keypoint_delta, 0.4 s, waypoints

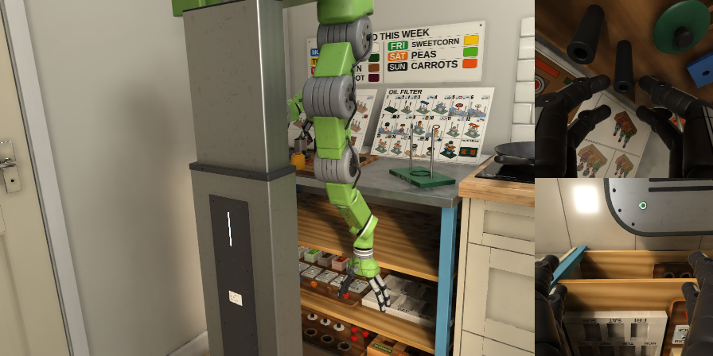R 264 733 1222, 0 100 0, -78 0 63, 126, tips 18 -74 147, 18 74 147, -18 74 147, -18 -74 147. L 188 303 1818, -8 91 41, -98 0 -18, 28, tips 18 22 147, 18 -22 147, -18 -22 147, -18 22 147. Base. Camera 1247, -1 25 97, 100 6 0

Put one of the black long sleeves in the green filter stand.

R500500500500500500500500500i500500500r500500500 L500501500508501501490500498t500494500i500505500m500505500r500495500 B500500500
